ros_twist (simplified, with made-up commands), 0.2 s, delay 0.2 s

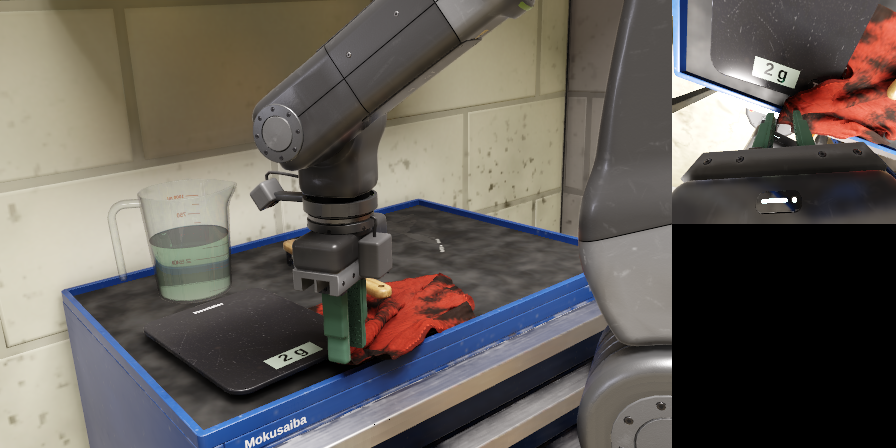R 333 118 42, 0 1 -100, 58 -81 -1, 25. Camera -206 386 343, 86 -42 -28, -45 -89 -6

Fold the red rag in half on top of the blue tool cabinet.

twist: {linear: {x: 0.008, y: 0.003, z: 0.048}, angular: {x: 0.00, y: 0.00, z: 0.00}}
gripper: {position: 0.030}
